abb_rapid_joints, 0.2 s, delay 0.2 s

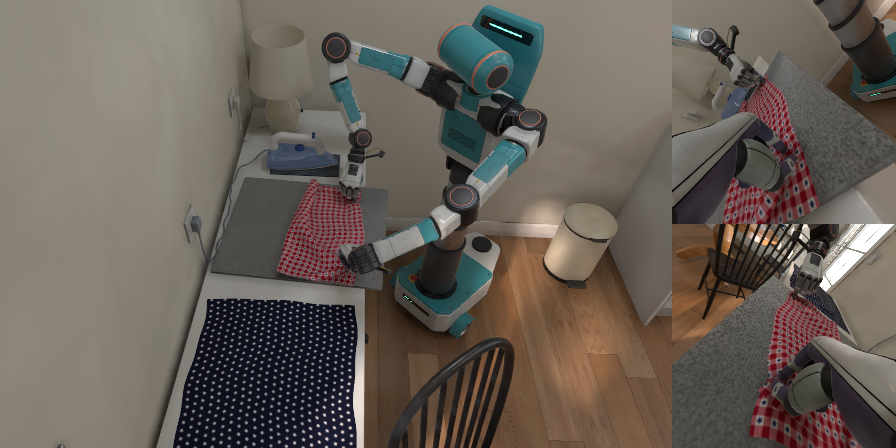R joints -57 132 6 134 -15 -33 118, 360 -217 28, 0 0 -100, 85 52 0, 0, tips 22 47 119, 21 61 122, 7 36 87, -9 31 82, -19 33 74. L joints 76 9 -90 31 126 -79 -127, 610 20 27, 18 -22 -96, 69 72 -3, 0, tips 22 -48 118, 21 -62 123, 7 -36 87, -9 -31 79, -19 -32 72. Torso joints 405. Camera 1374 751 1309, -48 -51 -71, -74 68 2
T_ROB_R: MoveAbsJ [-56.9,132.0,6.0,134.0,-15.4,-33.4,118.0], vmax, fine, tool0;
T_ROB_R: g_MoveTo 0.0;
T_ROB_R: Set_thumb [22.0,46.7,119.0];
T_ROB_R: Set_index [21.1,60.9,122.5];
T_ROB_R: Set_middle [6.6,36.1,86.6];
T_ROB_R: Set_ring [-8.7,31.5,81.6];
T_ROB_R: Set_little [-18.9,32.8,74.2];
T_ROB_L: MoveAbsJ [76.3,8.8,-90.1,30.8,126.3,-78.9,-126.7], vmax, fine, tool0;
T_ROB_L: g_MoveTo 0.0;
T_ROB_L: Set_thumb [22.2,-48.3,117.9];
T_ROB_L: Set_index [20.7,-62.2,122.5];
T_ROB_L: Set_middle [6.6,-36.0,86.6];
T_ROB_L: Set_ring [-8.6,-31.1,78.7];
T_ROB_L: Set_little [-18.9,-32.5,72.0];
Set_torso [405.0];

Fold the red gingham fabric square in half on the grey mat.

T_ROB_R: MoveAbsJ [-57.4,132.1,6.3,133.8,-15.4,-33.5,118.0], vmax, fine, tool0;
T_ROB_R: Set_thumb [22.2,50.3,117.3];
T_ROB_R: Set_index [20.9,58.9,122.3];
T_ROB_R: Set_middle [6.6,36.0,86.5];
T_ROB_R: Set_ring [-8.7,31.2,81.0];
T_ROB_R: Set_little [-18.4,33.2,74.7];
T_ROB_L: MoveAbsJ [76.2,8.5,-90.2,30.3,126.2,-78.8,-127.0], vmax, fine, tool0;
T_ROB_L: Set_thumb [22.7,-53.4,115.5];
T_ROB_L: Set_index [21.7,-52.5,120.1];
T_ROB_L: Set_middle [6.7,-36.0,86.5];
T_ROB_L: Set_ring [-8.6,-31.0,78.0];
T_ROB_L: Set_little [-17.5,-33.0,71.9];
